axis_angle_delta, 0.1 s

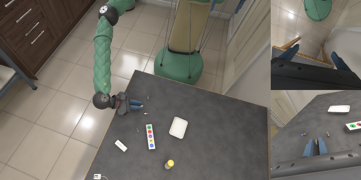R 905 -286 795, -26 83 -49, 95 30 0, 18. L 440 60 1088, 0 0 -100, 0 100 0, 110. Camera 1307 -224 1627, -51 -10 -86, -19 98 -1

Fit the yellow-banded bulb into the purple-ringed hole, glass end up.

right position: 0.0 0.0 0.0; rotation: -0.95 -0.31 0.03 0.5; gripper: 1.5
left position: 0.0 0.0 0.0; rotation: -0.68 -0.73 0.07 0.1
